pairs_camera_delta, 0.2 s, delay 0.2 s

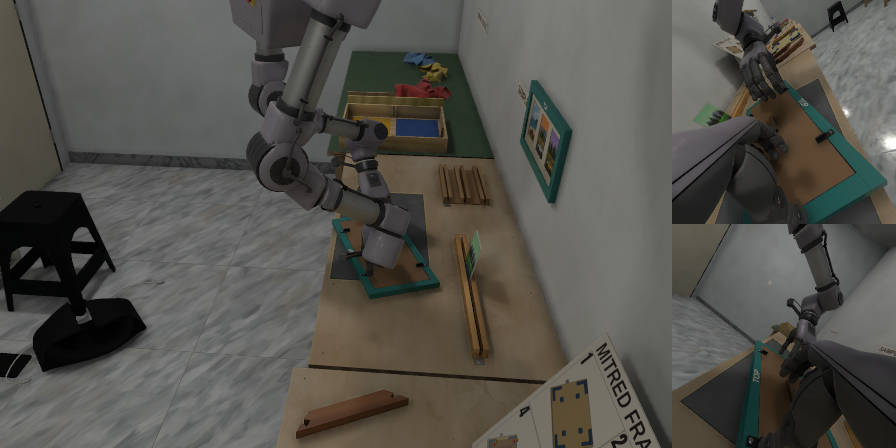R 81 77 1395, -1 57 82, 1 -82 57, 76, tips 14 -2 124, 24 89 125, 5 90 125, -15 90 122, -37 89 109. L 89 -10 1574, 0 85 53, -29 -51 81, 70, tips 14 -3 124, 24 -89 125, 5 -88 125, -15 -89 122, -37 -89 109. Base. Camera 849, 0 -85 -53

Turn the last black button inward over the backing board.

R: position x=+8 y=-6 z=-10 rotation rx=+1.0 ry=+0.1 rz=-0.6 grip=-16 thumb thumb_x=-5 thumb_y=+16 thumb_z=+0 index index_x=+0 index_y=+0 index_z=+1 middle middle_x=+0 middle_y=-1 middle_z=+0 ring ring_x=+0 ring_y=+0 ring_z=+0 little little_x=-1 little_y=+1 little_z=+0 | L: position x=-3 y=+9 z=+6 rotation rx=-0.4 ry=-0.3 rz=+0.2 grip=-1 thumb thumb_x=+2 thumb_y=-4 thumb_z=+1 index index_x=+0 index_y=-1 index_z=+0 middle middle_x=+0 middle_y=-5 middle_z=+2 ring ring_x=+0 ring_y=+0 ring_z=+0 little little_x=+0 little_y=+0 little_z=+0 | base forward=+0 left=+0 turn_left=+0.0
